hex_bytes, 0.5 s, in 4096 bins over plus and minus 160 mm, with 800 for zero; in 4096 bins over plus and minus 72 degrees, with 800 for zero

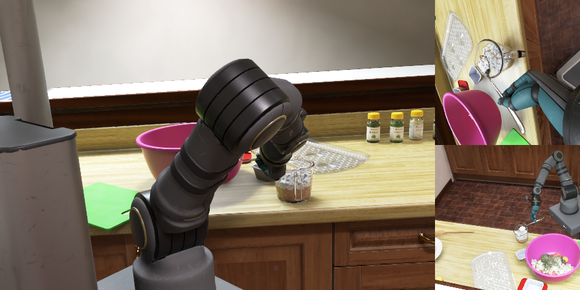R 82 291 974, -41 4 91, 31 94 10, 0, tips 14 33 104, 15 43 106, 6 40 104. Camera 414, -2 25 97, 100 6 0

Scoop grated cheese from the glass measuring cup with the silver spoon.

800800800800800800FFF7EF7F68007F47FB80280380180D
